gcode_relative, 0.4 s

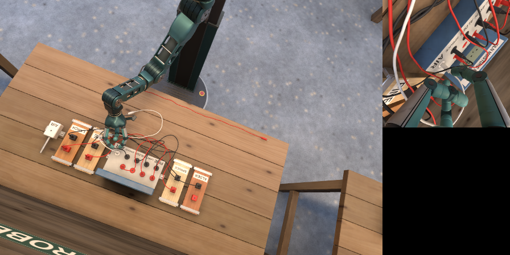R 676 -123 87, 79 32 -53, 48 21 85, 30, tips 0 29 106, 17 10 152, -17 10 152. Base. Camera 818 119 1194, -31 5 -95, -34 93 16

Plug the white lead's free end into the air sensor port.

G91 G1 X-44.2 Y-15.5 Z44.8 A-12.5 B-10.9 C1.9 S29.7
